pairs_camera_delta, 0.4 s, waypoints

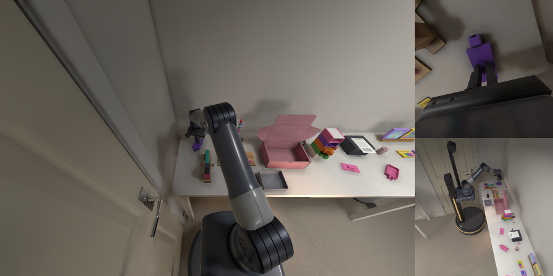R -63 23 933, 0 66 75, -95 -23 21, 13. Base. Head 0 49. Camera 751, 0 -66 -75

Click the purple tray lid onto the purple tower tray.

position x=+1 y=+2 z=+2 rotation rx=-0.1 ry=-0.4 rz=+0.1 grip=-13 | base forward=+0 left=+0 turn_left=+0.0 | head pan=+0.2 tilt=+0.0
